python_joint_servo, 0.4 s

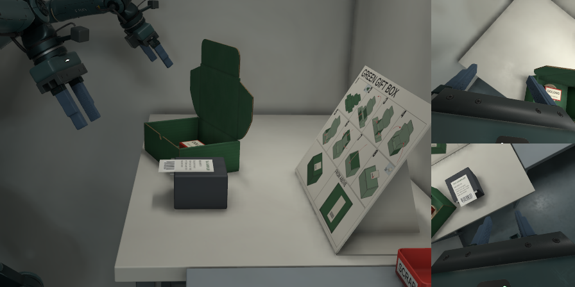R joints 142 48 -111 132 -83 87 -83, 382 -200 209, 47 -18 -87, -34 -94 1, 50. L joints 126 65 -111 96 -101 77 -130, 552 410 216, 55 19 -82, 33 -94 0, 108. Torso joints 249. Base. Camera 461 -1235 487, 15 94 -30, 99 -15 2
right.servo_j([2.471, 0.845, -1.945, 2.306, -1.443, 1.522, -1.444])
right.gripper.move(0.050)
left.servo_j([2.201, 1.131, -1.936, 1.682, -1.759, 1.346, -2.262])
left.gripper.move(0.108)
torso.move(0.249)
base.move(0.000, 0.000, 0.000)

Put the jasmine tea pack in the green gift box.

left.servo_j([2.078, 0.864, -1.894, 1.210, -1.694, 1.267, -2.435])
